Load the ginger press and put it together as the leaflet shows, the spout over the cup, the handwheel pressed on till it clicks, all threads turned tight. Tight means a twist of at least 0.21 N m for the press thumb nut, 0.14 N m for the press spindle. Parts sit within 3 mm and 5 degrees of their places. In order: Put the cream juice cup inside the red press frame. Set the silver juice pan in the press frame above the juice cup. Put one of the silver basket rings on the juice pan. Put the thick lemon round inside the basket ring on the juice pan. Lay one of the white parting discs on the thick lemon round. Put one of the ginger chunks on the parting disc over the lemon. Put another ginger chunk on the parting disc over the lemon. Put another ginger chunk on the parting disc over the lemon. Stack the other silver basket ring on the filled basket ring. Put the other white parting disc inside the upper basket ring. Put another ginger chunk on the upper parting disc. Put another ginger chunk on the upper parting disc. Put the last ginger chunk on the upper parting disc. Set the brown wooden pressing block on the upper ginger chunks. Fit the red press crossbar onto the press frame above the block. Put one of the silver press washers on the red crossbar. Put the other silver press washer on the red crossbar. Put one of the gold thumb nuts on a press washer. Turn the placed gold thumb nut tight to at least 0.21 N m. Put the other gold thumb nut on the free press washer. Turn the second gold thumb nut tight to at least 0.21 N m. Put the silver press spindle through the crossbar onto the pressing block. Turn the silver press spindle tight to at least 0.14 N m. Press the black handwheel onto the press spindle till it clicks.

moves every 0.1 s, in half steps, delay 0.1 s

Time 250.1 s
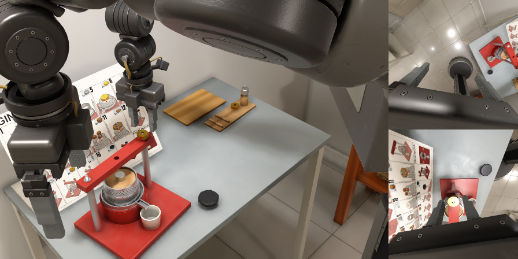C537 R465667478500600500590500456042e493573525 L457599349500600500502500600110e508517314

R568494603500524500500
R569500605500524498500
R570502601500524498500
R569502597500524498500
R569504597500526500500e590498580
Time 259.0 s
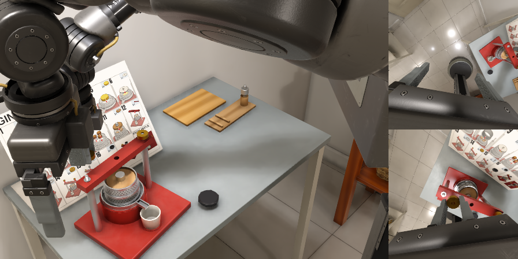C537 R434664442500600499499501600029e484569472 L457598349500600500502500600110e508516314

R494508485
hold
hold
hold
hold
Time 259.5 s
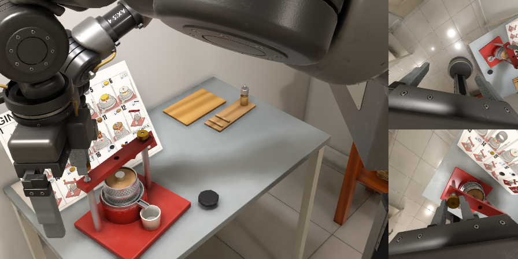C537 R433666437500600500495500600029e485573464 L457598349500600500502500600110e508517314

hold
R500500500
R502506500
R502510500
R500512500
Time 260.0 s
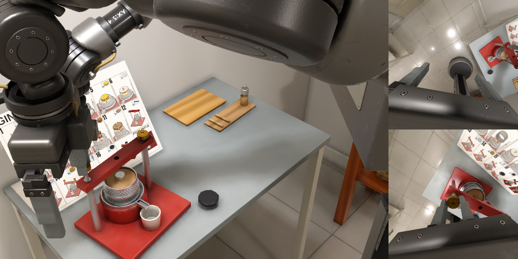C537 R434667437500600500495500600029e485573464 L458598349500600500502500600110e508517314

R500510500
R500510498
R500510500
R500512500
R500512500
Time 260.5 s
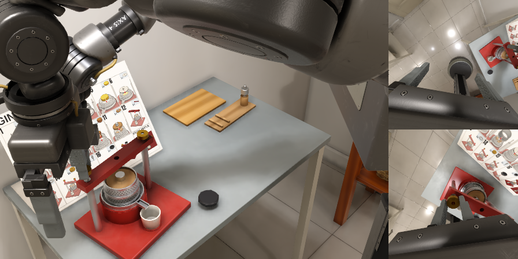C537 R433669437500600500495500600029e486575463 L458598349500600500502500600110e508517314

R500510500
R502510500
R502512500
R500510500
R500504500
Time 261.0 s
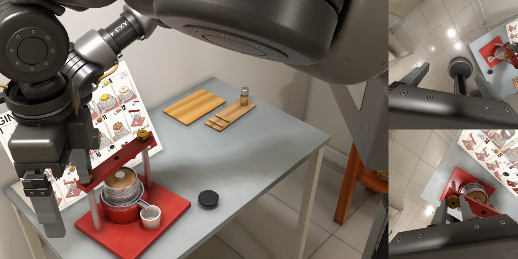C537 R434672437500600500495500600029e486578463 L458598349500600500502500600110e508517314

hold
hold
R500500500500546500490
R500500500500592500500
R500500500500620500500
R500500500500622500500
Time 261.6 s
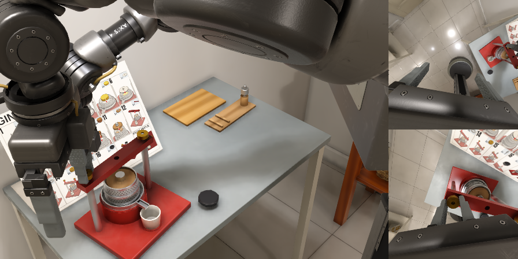C537 R433673437500600500523500597029e487580462 L458598349500600500502500600110e508517314

R500502500500624500500e507522481
R500502500500624500500e502512486
R500502500500622500500e501504494
R500502500500622500500e500500498
R502502500500622500500e500502498
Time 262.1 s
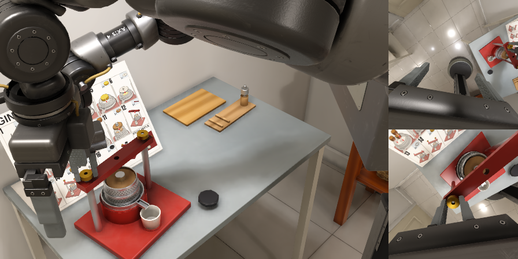C537 R433673437500600500596500528029e488584459 L458598349500600500502500600110e508517314

R502502500500624498500e503500496
R502502500500624498500e501500496
R502502500500624500500e500502498
R502502500500622500500e500502498
R502502500500624500500e500500500
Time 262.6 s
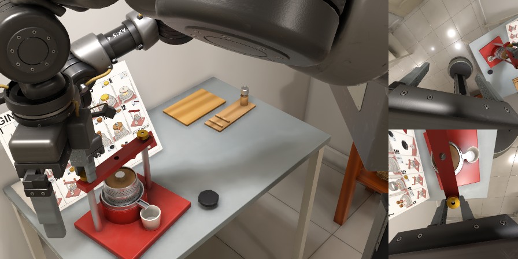C537 R433673437500600500573500432029e488584458 L458598349500600500502500600110e508517314

R502502500500622500500e500502500
R502500500500618500500e503504496
R502500500500602500500
R502502500500580500511
R502502500500548500500
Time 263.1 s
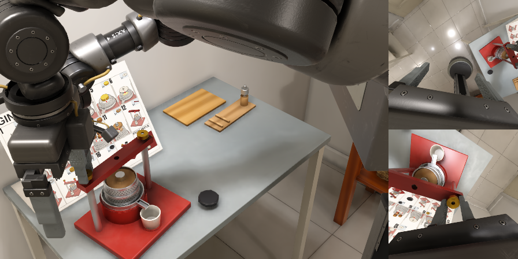C537 R433673437500600500483500402029e489585457 L457598349500600500502500600110e508517314

hold
hold
hold
hold
R500498500500454500500
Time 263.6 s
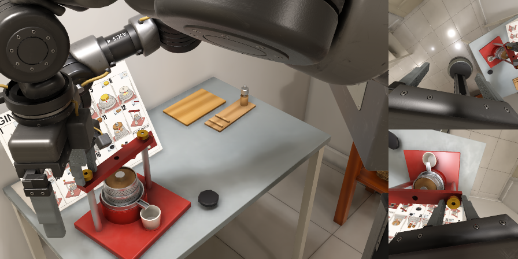C537 R434673437500600500462500407040e490586455 L458598349500600500502500600110e508517314

R500498498500408500500
R500498500500380500500
R500500502500378500500
R500500502498376500500e488468524
R500500502498378500500
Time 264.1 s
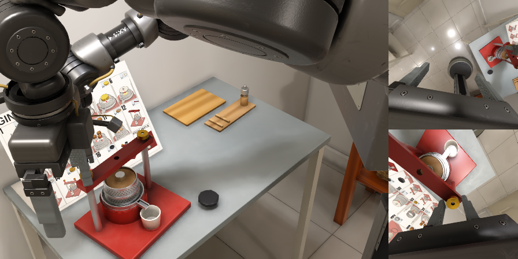C537 R433673437500600500541500409040e488582460 L458598349500600500502500600110e508517314

R502500500500378500500e494484509
R502500498500378500500e498500500
R500498498500378500500e499504496
R500498500500378500500e500500500
R500500500500378500500e500500498
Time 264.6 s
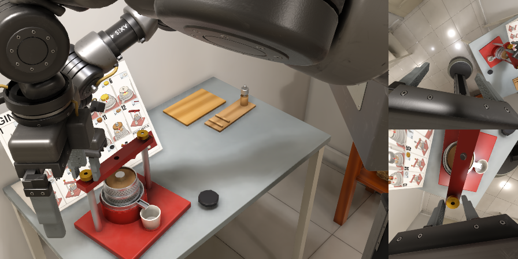C537 R434673437500600500599500490040e486579462 L458598349500600500502500600110e508517314

R500500502500378500500e500500500
R500500500500378500500e500498498
R500500500500378500500e502498500
R500500500500376500500e502500500
R500500500500378502500e499504506
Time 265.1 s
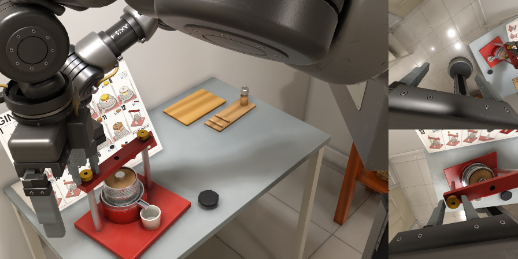C537 R433673437500600500559500581040e487579462 L458598349500600500502500600110e508517314

R500500500500376500500e502502502
R500498500500378500500e500498500
R500500500500378500500e500498500
R500498500500378500500e502498500
R502500500500376500500e500502500
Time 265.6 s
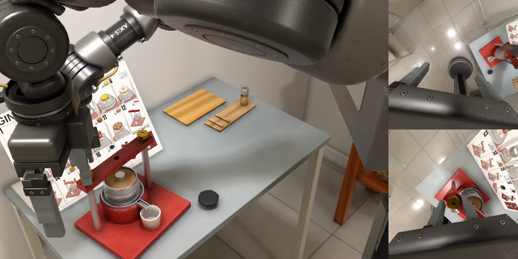C537 R433673437500600500460500592040e486579462 L458598349500600500502500600110e508517314

R500498500500378500500e500500500
R500500500500376500500e502500502
R500500500500376500500e500500500
R500500500500376500500e500500500
R500500502500382500500
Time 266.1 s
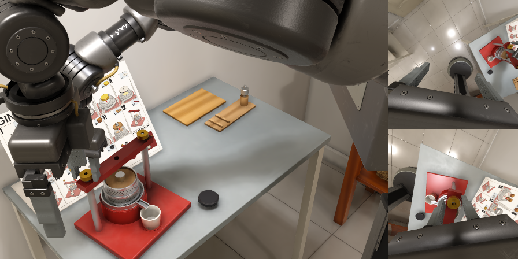C537 R433673437500600500401500511040e486579462 L458598349500600500502500600110e508517314

R502500500500404500500
R500498500500432500500
R502500500500464500500
hold
hold
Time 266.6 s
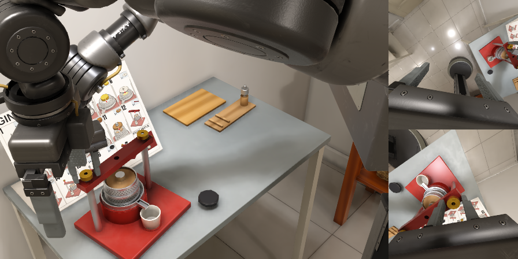C537 R434673437500600500413500451040e486576462 L458598349500600500502500600110e508517314

R500500500500500500478
hold
hold
hold
hold
hold
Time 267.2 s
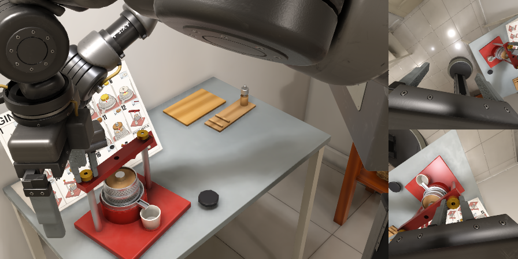C537 R433673437500600500413500451029e486576462 L458598349500600500502500600110e508517314

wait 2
R500500500500546500500
R500500500498594500500
R500500500498620500500
R500500500500622500500e510532488
R500500500500624500500
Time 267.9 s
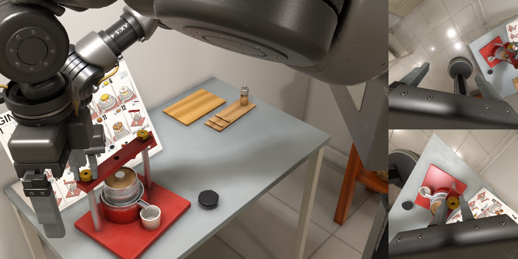C537 R433673437500600500400500498028e486579462 L457598349500600500502500600110e508517314

R502500500500622500500
R502500500500622500500e506516489
R502500500500622500500e503506494
R502500500500624500500e500500498
R502500500500624500500e500500498
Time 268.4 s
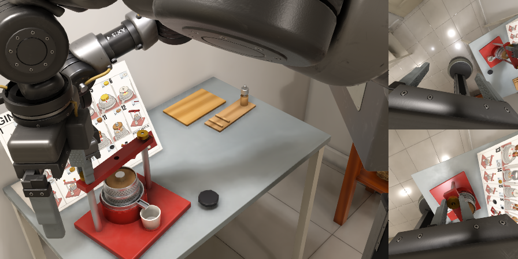C537 R433673437500600500449500586028e488584459 L457599349500600500502500600110e508517314

R502500500500624500500e500500500
R502500500500622500500e500500502
R502500500500622500500e502502498
R502500500500624500500e500500500
R502500500500624500500e500500500
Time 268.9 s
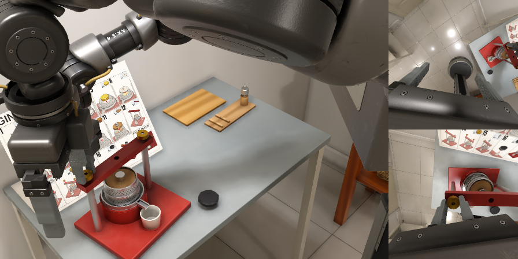C537 R433673437500600500548500588028e488584458 L457599349500600500502500600110e508517314

R502500498500622500500e500500498
R502500498500624500500e500500498
R502500498500622500500e500500498
R502500498500624500500e500500500
R500500498500624500500e500500498
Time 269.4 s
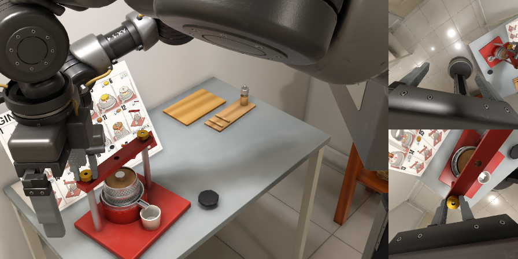C537 R433673437500600500600500502028e488584458 L457598349500600500502500600110e508517314

R500500498500624500500e500500498
R500500500500622500500e500500500
R500500500500624500500e500502500
R500500500500624500500e500502500
R500500500500624500500e500502498
